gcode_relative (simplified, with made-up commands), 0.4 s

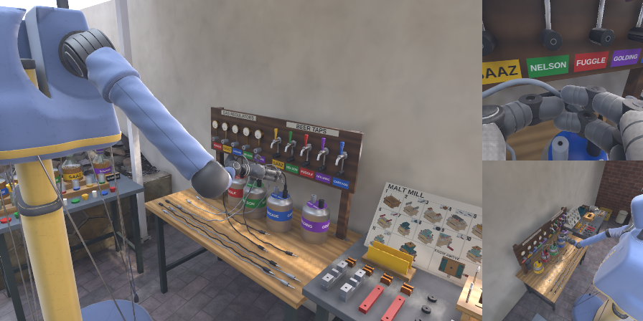R 876 -346 303, 95 -22 -23, -23 -97 -5, 0, tips 0 -10 160, 15 7 162, -15 1 157. Base. Camera -210 -1355 845, 61 73 -31, 77 -63 2

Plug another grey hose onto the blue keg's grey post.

G91 G1 X-45.5 Y-4.5 Z5.4 A-0.3 B-0.2 C2.0 S0.0
M100 (thumb) 0.0 1.1 -1.1
M100 (index) 0.0 -2.0 -1.0
M100 (middle) 0.0 -1.2 -0.1
